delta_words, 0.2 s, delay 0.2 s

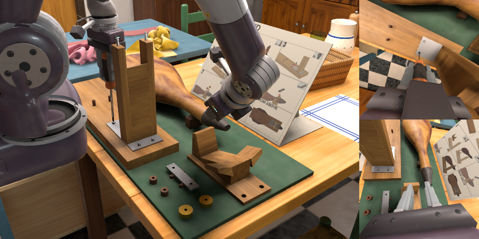R 85 387 725, -20 67 71, 78 -33 53, 30. L -187 355 867, -1 100 0, 72 1 -69, 30. Base. Camera 1310, 0 50 87, 100 1 0

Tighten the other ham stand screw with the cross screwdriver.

R right 0 L down 3 near 1 cw 18 close 30 B500500500
